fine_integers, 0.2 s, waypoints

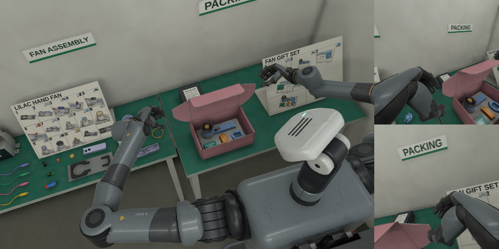R 681 -216 1014, 22 73 -65, 96 -29 0, 38, tips 16 20 123, 26 74 125, 6 74 125, -15 74 121. L 593 279 1040, 2 -56 -83, -99 11 -10, 37, tips 17 -20 123, 26 -74 124, 6 -74 124, -15 -75 121. Base. Camera -144 267 2004, 58 -7 -81, -26 -96 -10
68129,-21580,101410,-19876,-14639,-9185,3800,1633,1963,12322,2600,7401,12469,560,7426,12485,-1500,7397,12107,59348,27878,104007,17639,-20361,6522,3742,1682,-2035,12306,2603,-7426,12439,560,-7428,12429,-1505,-7465,12144,0,0,0

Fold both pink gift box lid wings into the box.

68136,-21562,101398,-19880,-14643,-9189,3763,1639,1950,12323,2635,7314,12464,560,7423,12489,-1455,7402,12102,61254,27347,103650,18748,-18579,7241,3756,1689,-2014,12307,2630,-7414,12440,560,-7494,12404,-1479,-7473,12140,1,0,2
